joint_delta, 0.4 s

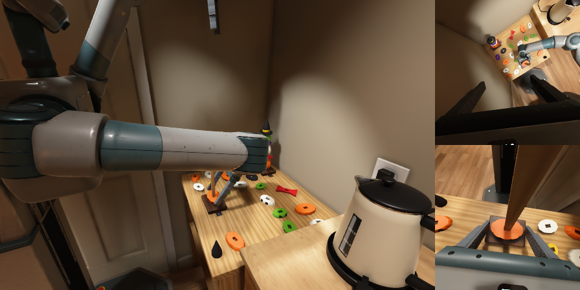R joints 78 9 -104 71 -63 86 -118, 505 9 49, -58 4 -81, 7 100 0, 99. L joints 152 -16 146 48 33 109 139, 612 181 713, 6 -3 -100, -48 -88 0, 128. Torso joints 712. Base. Camera 253 -659 577, 36 85 -38, 92 -40 -3

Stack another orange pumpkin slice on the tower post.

R510497506484507515491499 B500500500
